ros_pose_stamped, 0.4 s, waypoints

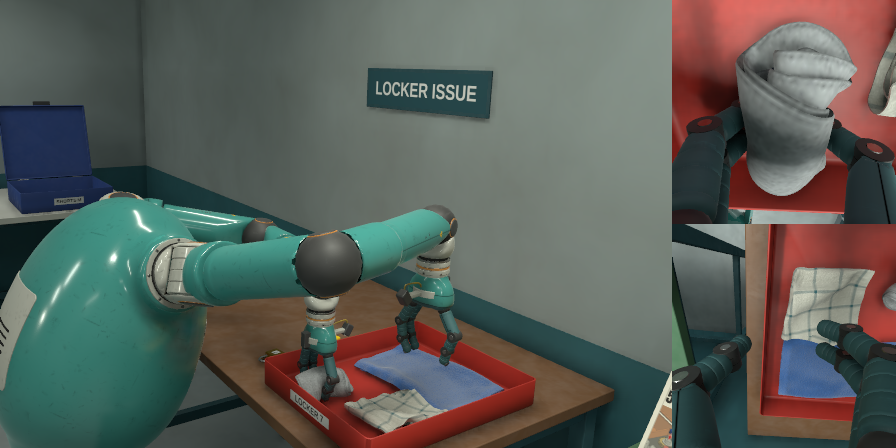R 422 -445 979, 0 1 -100, -17 99 1, 60, tips 0 -39 146, 12 38 147, -12 38 147. L 337 -214 823, -1 1 -100, 2 -100 -1, 26, tips 0 26 146, 12 -17 147, -12 -16 147. Base. Camera -348 -1273 1472, 55 81 -23, 83 -56 3
right_pose: {position: {x: 0.4222, y: -0.4453, z: 0.9791}, orientation: {x: -0.086, y: 0.996, z: 0.003, w: 0.001}}
right_gripper: {position: 0.0595}
right_thumb: {thumb_x: 0.0000, thumb_y: -0.0390, thumb_z: 0.1455}
right_index: {index_x: 0.0115, index_y: 0.0377, index_z: 0.1466}
right_middle: {middle_x: -0.0115, middle_y: 0.0376, middle_z: 0.1466}
left_pose: {position: {x: 0.3369, y: -0.2144, z: 0.8231}, orientation: {x: -1.000, y: -0.009, z: 0.003, w: 0.004}}
left_gripper: {position: 0.0259}
left_thumb: {thumb_x: 0.0000, thumb_y: 0.0265, thumb_z: 0.1457}
left_index: {index_x: 0.0115, index_y: -0.0167, index_z: 0.1472}
left_middle: {middle_x: -0.0115, middle_y: -0.0165, middle_z: 0.1471}
base: {forward: 0.0000, left: 0.0000, turn_left: 0.000}

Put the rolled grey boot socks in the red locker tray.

right_pose: {position: {x: 0.4222, y: -0.4450, z: 0.9788}, orientation: {x: -0.086, y: 0.996, z: 0.003, w: 0.001}}
right_gripper: {position: 0.0601}
right_thumb: {thumb_x: 0.0000, thumb_y: -0.0392, thumb_z: 0.1455}
right_index: {index_x: 0.0115, index_y: 0.0380, index_z: 0.1466}
right_middle: {middle_x: -0.0115, middle_y: 0.0380, middle_z: 0.1466}
left_pose: {position: {x: 0.3373, y: -0.2141, z: 0.8235}, orientation: {x: -1.000, y: -0.009, z: 0.003, w: 0.003}}
left_gripper: {position: 0.0564}
left_thumb: {thumb_x: 0.0000, thumb_y: 0.0377, thumb_z: 0.1448}
left_index: {index_x: 0.0115, index_y: -0.0354, index_z: 0.1462}
left_middle: {middle_x: -0.0115, middle_y: -0.0362, middle_z: 0.1461}
base: {forward: -0.0001, left: -0.0002, turn_left: 0.000}
